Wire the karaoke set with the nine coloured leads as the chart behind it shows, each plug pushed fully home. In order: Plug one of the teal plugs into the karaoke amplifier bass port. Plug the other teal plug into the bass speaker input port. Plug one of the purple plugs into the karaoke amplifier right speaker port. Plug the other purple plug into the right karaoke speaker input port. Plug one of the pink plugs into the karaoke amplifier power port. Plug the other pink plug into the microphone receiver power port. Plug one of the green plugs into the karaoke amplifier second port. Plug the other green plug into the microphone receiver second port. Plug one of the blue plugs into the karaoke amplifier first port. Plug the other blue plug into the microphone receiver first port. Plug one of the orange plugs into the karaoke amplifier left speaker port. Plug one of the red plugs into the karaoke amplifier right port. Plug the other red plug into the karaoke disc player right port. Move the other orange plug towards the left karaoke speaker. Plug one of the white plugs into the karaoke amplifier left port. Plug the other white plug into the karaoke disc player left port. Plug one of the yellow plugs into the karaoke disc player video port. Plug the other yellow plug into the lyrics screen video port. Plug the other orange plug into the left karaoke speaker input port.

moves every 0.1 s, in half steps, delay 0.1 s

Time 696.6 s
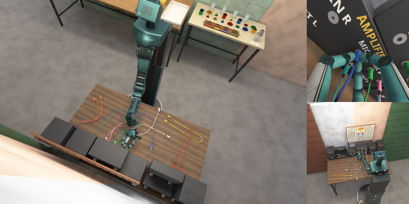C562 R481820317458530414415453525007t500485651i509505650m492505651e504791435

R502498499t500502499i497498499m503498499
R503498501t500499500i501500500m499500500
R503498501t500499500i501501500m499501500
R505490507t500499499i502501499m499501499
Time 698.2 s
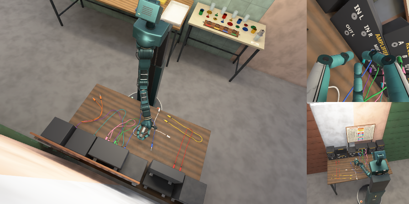C562 R513818337464536414413454517022t500481652i517510652m483510652e511796455

R580546513521478493500
R568546512519480494500
R554542509515484495500
R535536506512490497500
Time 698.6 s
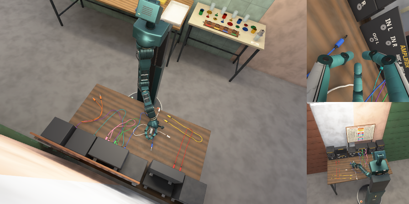C562 R532829341480552417410457495022t500481652i517510652m483510653e513795452

R521528504508494499500
R510516502
hold
hold
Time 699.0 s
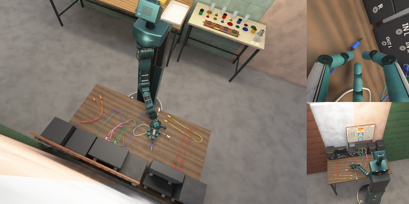C562 R536834341483556419410458490022t500481652i517510652m483510653e514795451

hold
R500500485505498498500
R502502469512498497500
R503502462514498496500
